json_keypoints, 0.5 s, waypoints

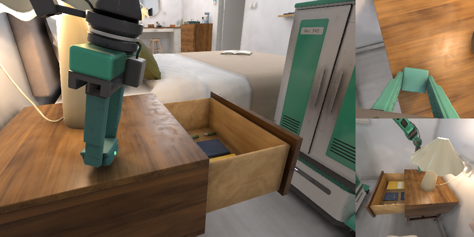R 1051 123 515, 24 -10 -97, -40 -92 0, 49. Camera 1023 436 693, -30 -86 -41, -94 33 -1
{"arm": {"points": [1021.9, 135.4, 630.4, 1064.4, 155.3, 514.6, 1036.9, 91.5, 514.4]}}

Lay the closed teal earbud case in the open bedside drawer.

{"arm": {"points": [840.0, 97.2, 650.4, 884.2, 96.3, 534.4, 837.9, 52.9, 534.4]}}
